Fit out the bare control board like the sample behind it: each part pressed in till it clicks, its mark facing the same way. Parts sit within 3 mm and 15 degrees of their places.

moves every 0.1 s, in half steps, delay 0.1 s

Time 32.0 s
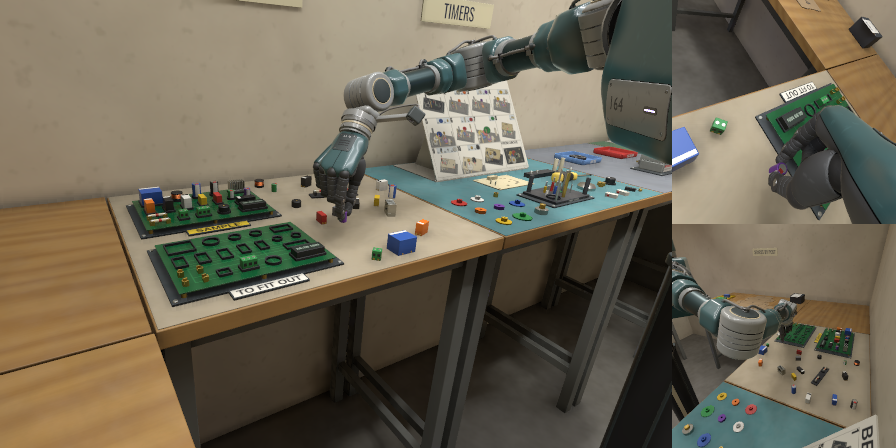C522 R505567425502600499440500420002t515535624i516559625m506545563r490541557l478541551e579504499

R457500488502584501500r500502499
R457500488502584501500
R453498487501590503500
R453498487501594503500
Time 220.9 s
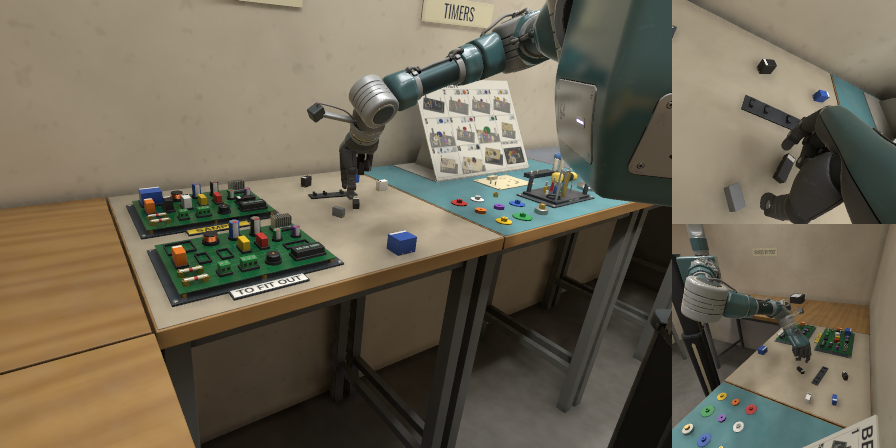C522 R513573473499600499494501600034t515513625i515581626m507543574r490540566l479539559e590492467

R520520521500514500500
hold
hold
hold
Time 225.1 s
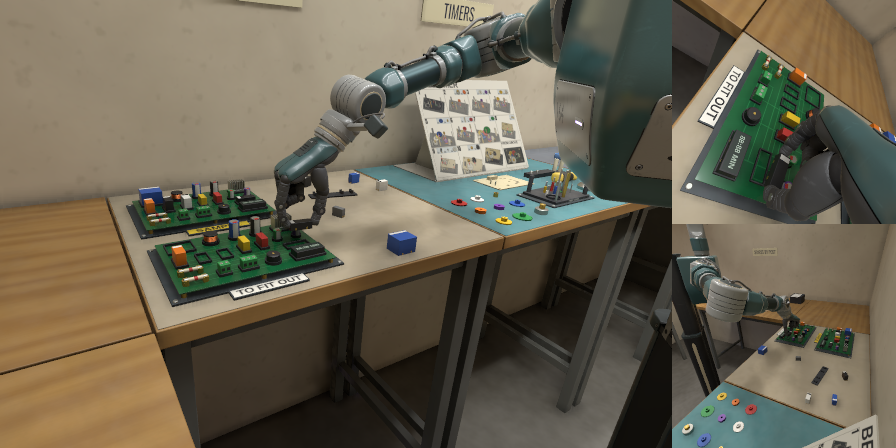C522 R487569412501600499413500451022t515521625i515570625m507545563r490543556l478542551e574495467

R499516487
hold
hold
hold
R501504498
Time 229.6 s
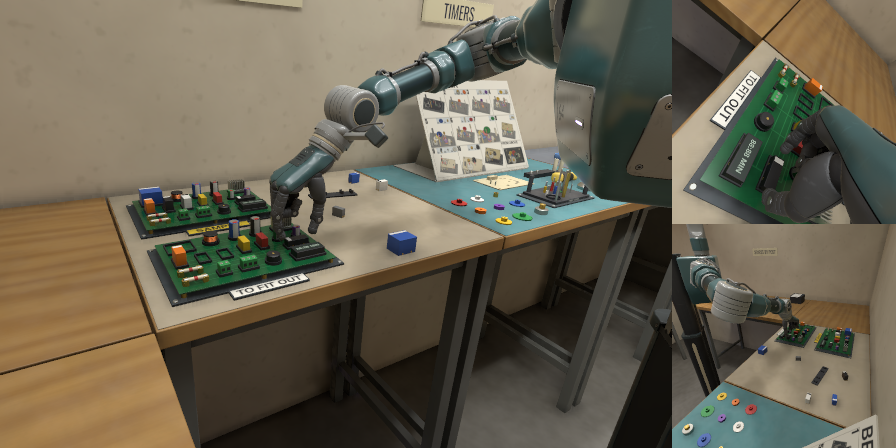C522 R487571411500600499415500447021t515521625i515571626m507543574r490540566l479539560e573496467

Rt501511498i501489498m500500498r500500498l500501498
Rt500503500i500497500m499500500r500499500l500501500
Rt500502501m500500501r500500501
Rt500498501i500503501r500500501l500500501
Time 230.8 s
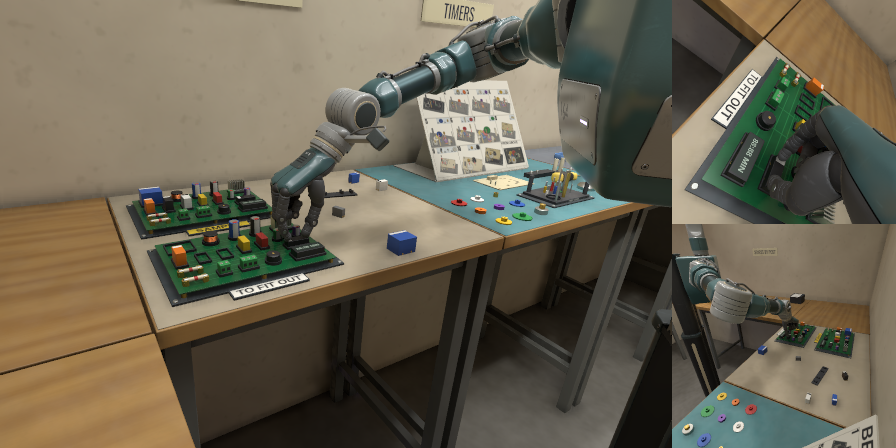C522 R487572411499600499415499447008t515531623i515565625m507544572r490540563l479539557e573496467

Rm500500497r500500497l500500498
R506536502m500500497r500501498l500500498
Rl500500499
hold
R504526501t501502501i501493499m500500501r500501501l500500501
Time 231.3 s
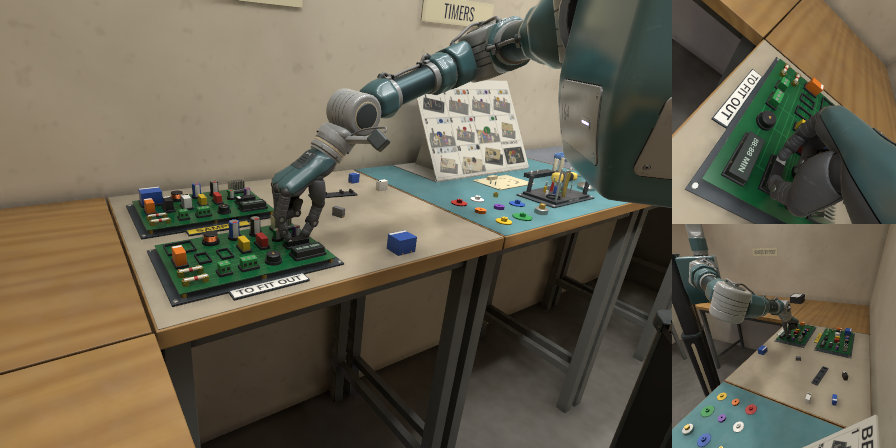C522 R488572411499600499415498447008t515532622i515566625m507544568r490541561l479540555e573497467

R503506499500500500500t500496501i501500500m500500502r500500502l500500502
R507484507t500489502i500506501r500499503l501498503
R516462523t500487501i500509500m500500502r500498503l501499503
R531452555t500489501m499500502r500499503
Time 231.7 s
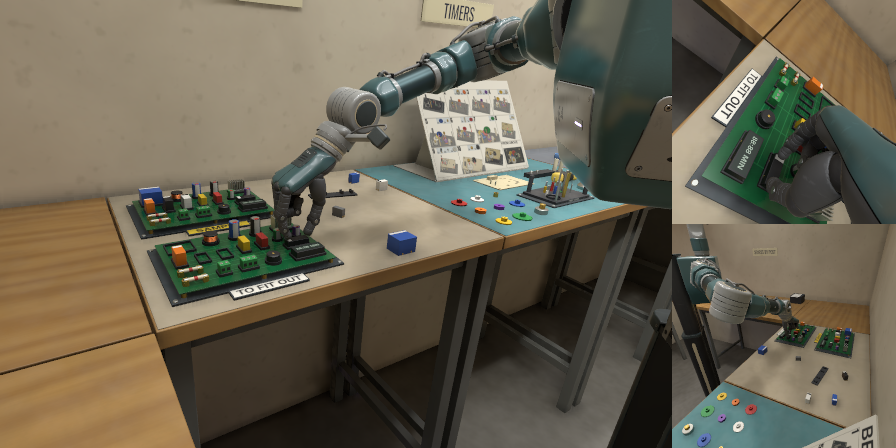C522 R488569414499600499415499447019t515524624i515571626m507544570r490540564l479538558e577495467

R549462591t500495500m499500502
R562480622i500501500m500500504l500500501
R564492633500498500500m500500502r500501501l500500501
R564498633m500500502
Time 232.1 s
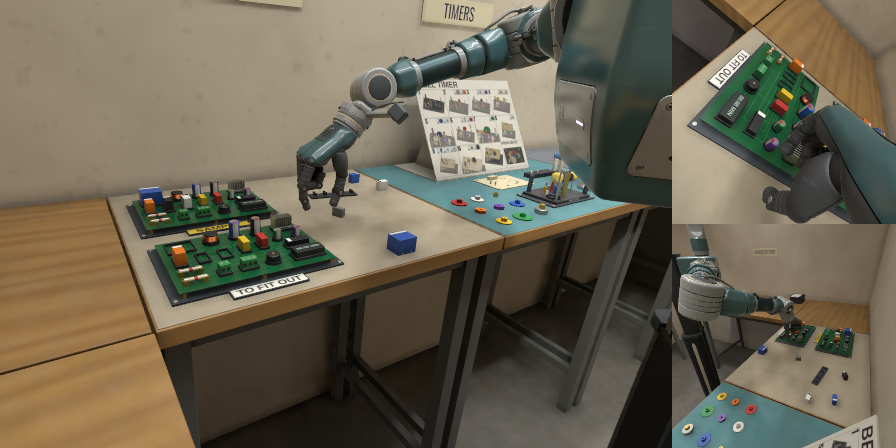C522 R499564436498600499415498447026t515519624i515575625m506544574r490540566l479539559e595489466

R562500632501498498500
R565498632501498498500
R565498632501496498500e534496489
R565498632e521502495
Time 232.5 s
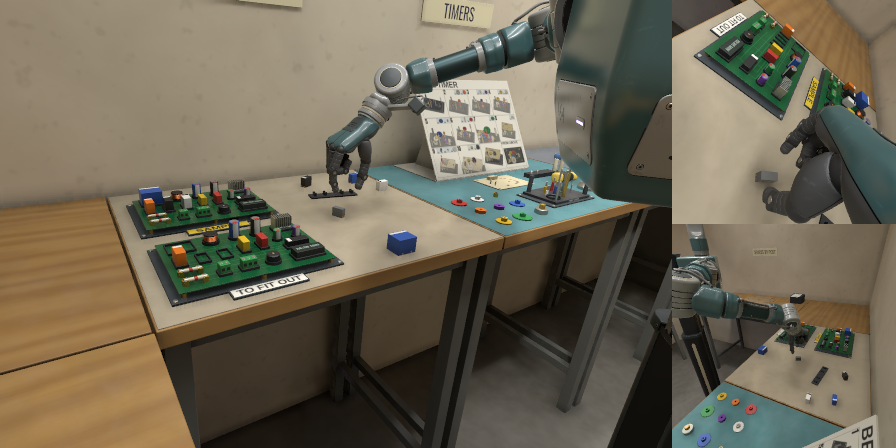C522 R512564464499600499416498446026t515519624i515575625m506544574r490540566l479539559e605485463

R565500632e506504499
R565500632501498498500e491502506
R565500632e476506510
R560510625e459510513
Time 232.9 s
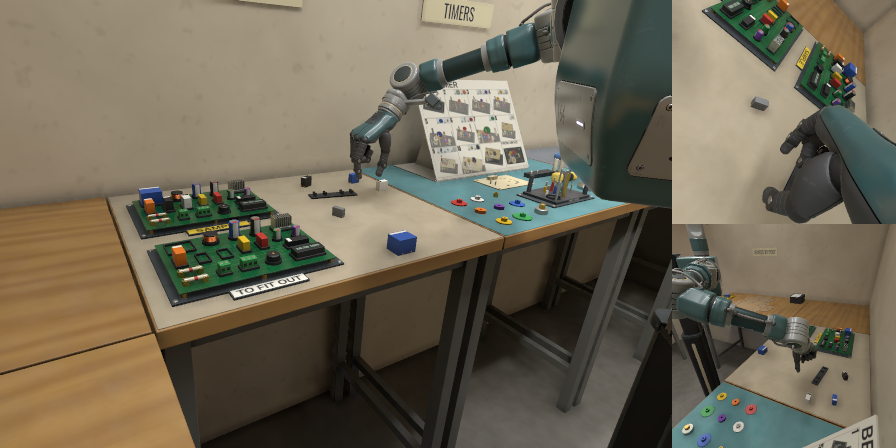C522 R525564491499600499417498444026t515519624i515575625m506544574r490540566l479539559e605486463

R556530613
R541544581
R522544542
R507532512
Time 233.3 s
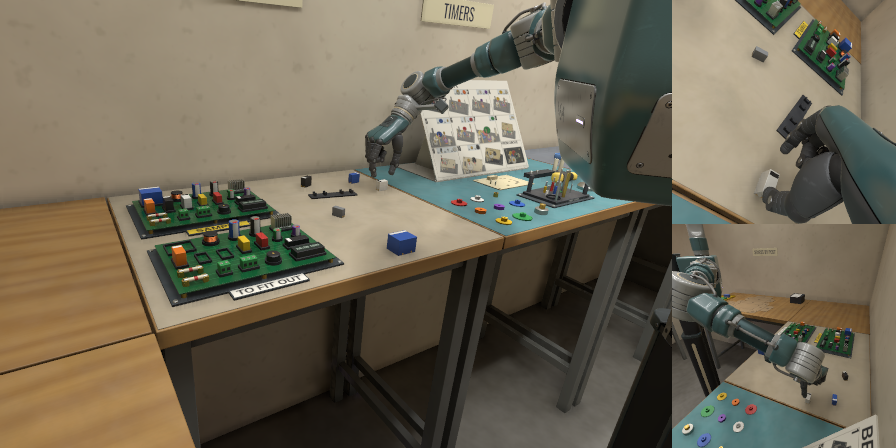C522 R533571509499600499417498444026t515519624i515575625m506544574r490540566l479539559e596489466

R503514499
hold
R502498497
hold
hold
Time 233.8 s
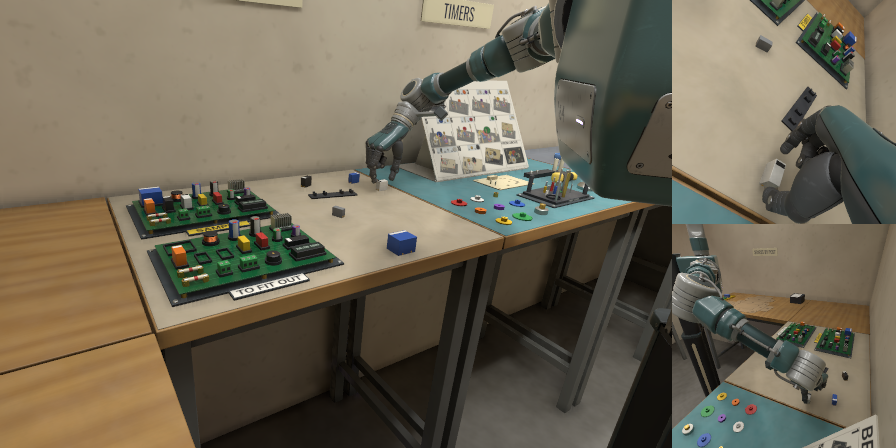C522 R533573509499600499417499444026t515519624i515575625m506544574r490540566l479539559e594490466

hold
hold
R501496496
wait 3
R501508498500496500500t500505500i500495500
R501518498
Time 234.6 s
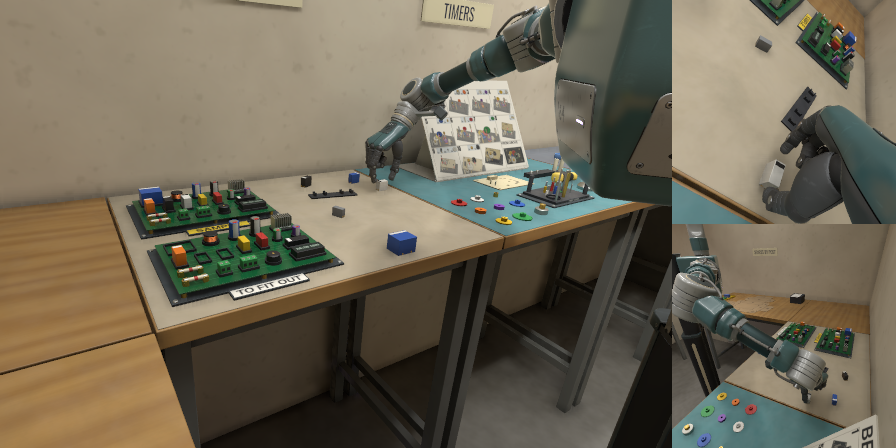C522 R533574509499600499417499444025t515519624i515574625m506544574r490540566l479539559e594490466

R499516497500496500500i500495500
Rt500504500i500495500
Ri500495500
Rt500503500i500495500
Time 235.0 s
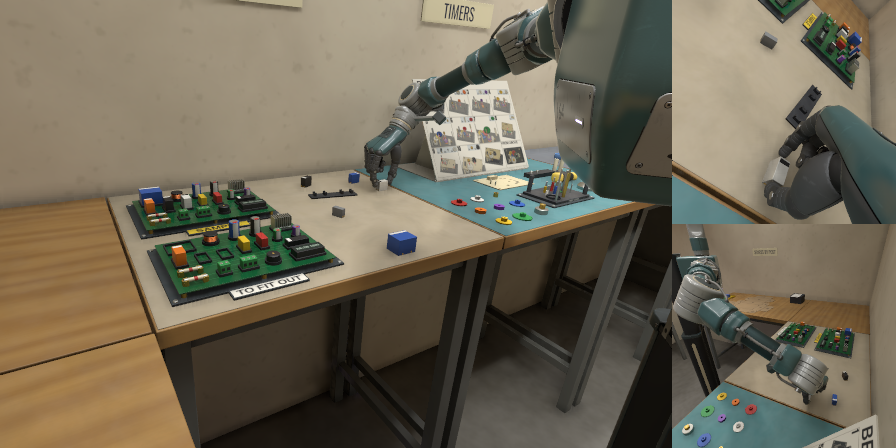C522 R533576509499600499418499442016t515525624i515568626m506544574r490540566l479539559e592491466

R502498497t500504500i500495500
Rt500501500i500497500
Rt500504499i500494498
Rt500509498i501489497m500500497r500500497l500500498
Rt501514496i502486495l501500497
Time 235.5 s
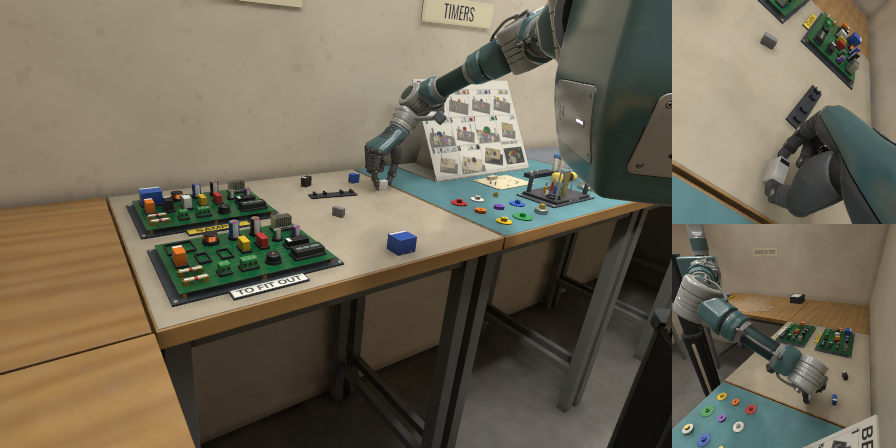C522 R533576509499600499418499442014t515525624i515565625m506544574r490540566l479539559e592491466

Ri502487496m500500497
Rt501515496i502487496m500500497r500500497l501501497
Rm500500497
Rm500500497r499500497l500500498
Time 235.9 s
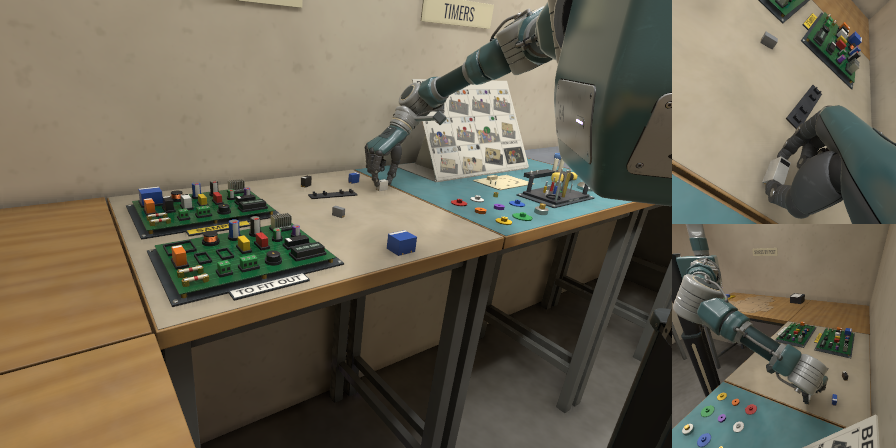C522 R533576509499600499418499442013t515526624i515564625m506544569r491540562l480540555e592491466

R493486488500502500500m500500497r499500497l500500498
R485464473500504500500
R468444447500512500500m500500497r500501497l500501498
R450432417500524500500
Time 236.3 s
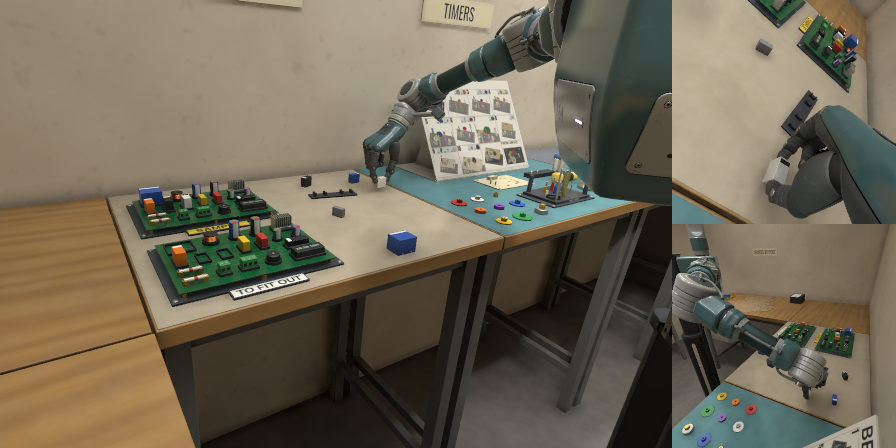C522 R530570505499600499416499445013t515526624i515564625m506544566r490540559l479540553e598488465

R433436396500534500500t502515496m500500497l500501498e563482482
R423460385500546500500e550488483
R422486387500550500500m500501498r500501499l500501499
R432498398499548502500
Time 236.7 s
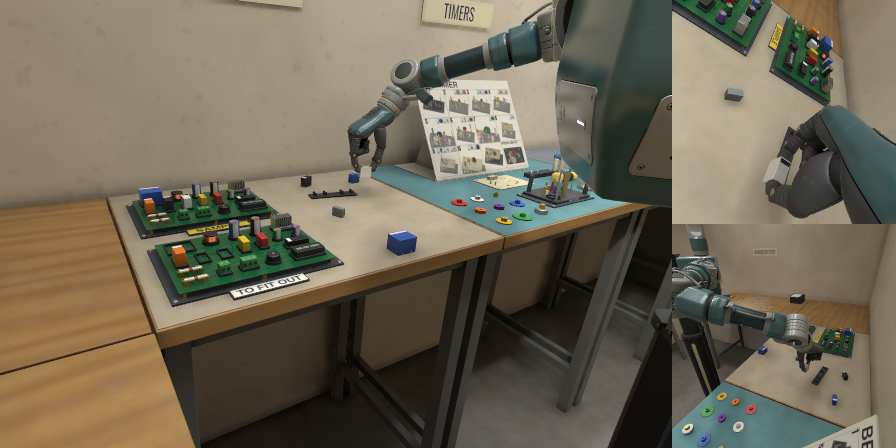C522 R515562483500600500404500471013t515527624i515564625m506544563r490541557l478541551e608485462

R441498409499542502500
R447498418499538502500r500501499
R449498419499536502500
R450498420500536500500
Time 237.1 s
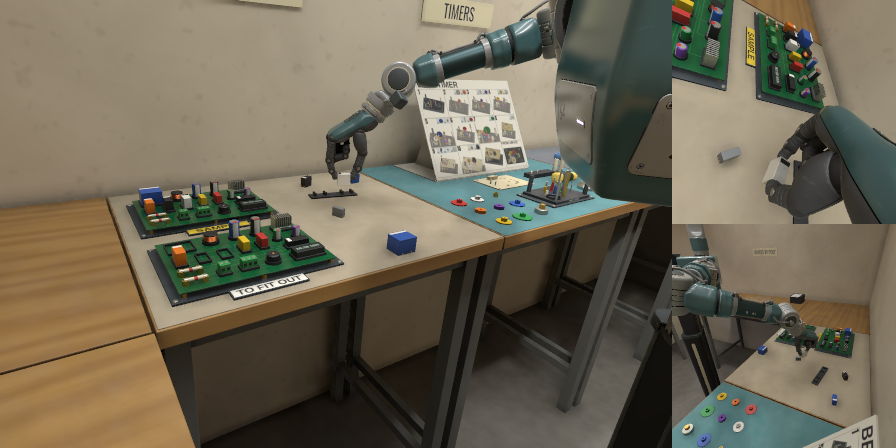C522 R504562466500600499400500498013t515527624i515564625m506545563r490542556l478541551e605484463

R449498419500538500500
R442498415500542500500
R437500408499544502500
R431498399501550503500
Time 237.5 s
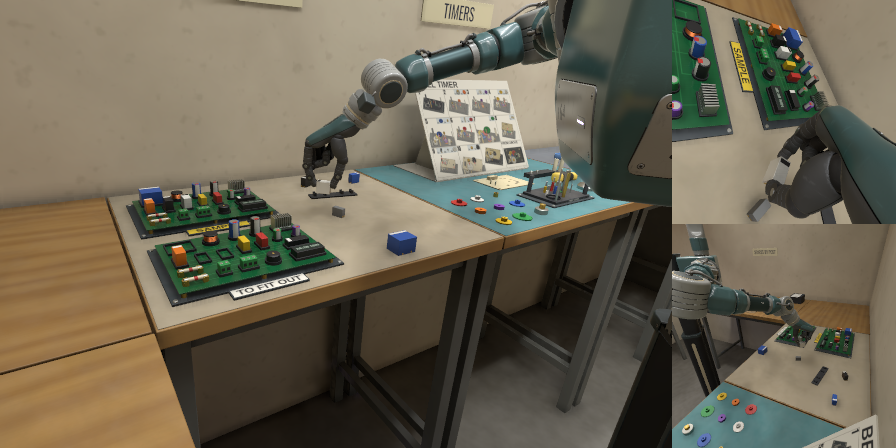C522 R493562449500600499403500525013t515527624i515564625m506545563r490542556l478541551e594489466

R426498389501554503500
R419496382502558501500
R418498379500558500500e314560475
R420500380500556500500e309552450
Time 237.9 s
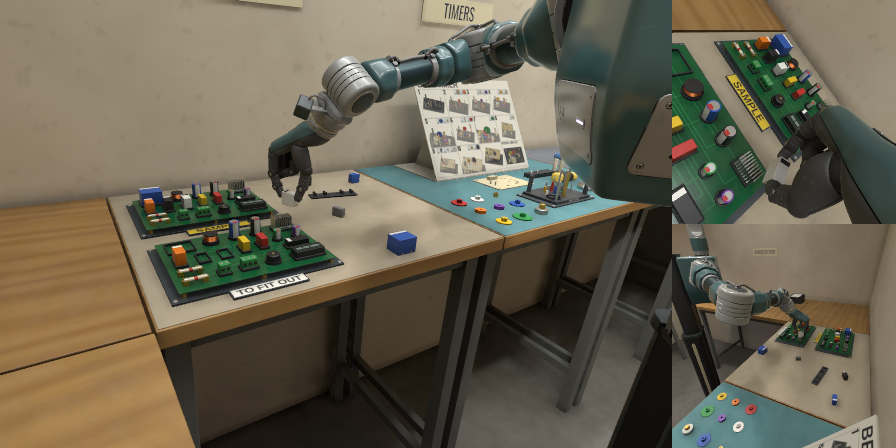C522 R477562426499600499420500559013t515527624i515564625m506545563r490542556l478541551e562501465

R422500379500554500500e315538430
R428508386500546500500e339536417
R434522397500534500500e371536412
R456534426500520500500
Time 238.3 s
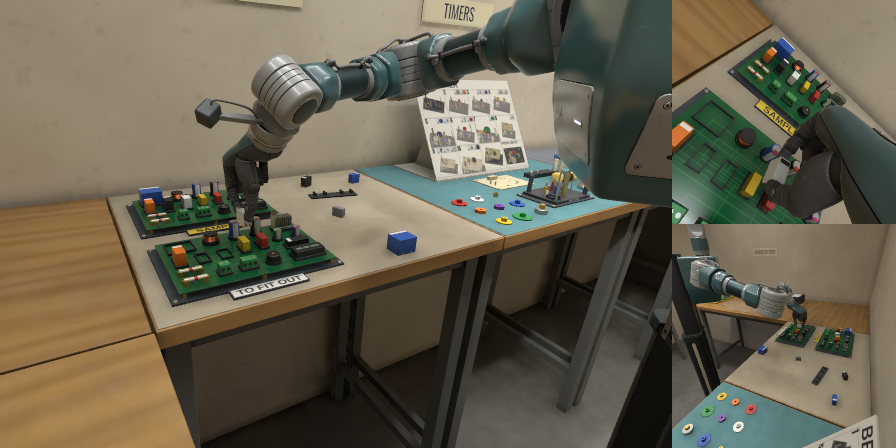C522 R462564404499600500442500582013t515527624i515564625m506545563r490542556l478541551e529509450

R478536461
R496528488500502500500
hold
hold
